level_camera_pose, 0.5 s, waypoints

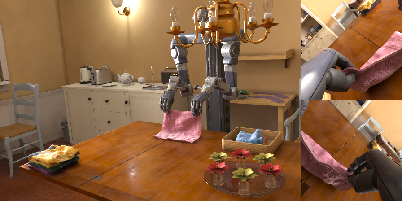R 81 462 1930, -16 97 -21, -41 -25 -88, 0, tips 14 48 121, 22 59 126, 2 57 124, -13 52 122, -28 54 110. L 244 462 1808, -15 97 -20, 71 25 65, 0, tips 15 -49 120, 21 -61 126, 5 -58 125, -12 -52 122, -28 -54 109. Base. Camera 1362, -1 19 98, 100 7 0
R520615733484597479459475412000t500500500i500500500m500500500r500500500l500500500 L561615702485597480571525565000t500500500i500500500m500500500r500500500l500500500 B500500500

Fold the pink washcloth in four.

R526622740484597480459475412000t507532479i498473487m502489495 L567622709485597480571525565000t506468479i498528487m500512494r500499500
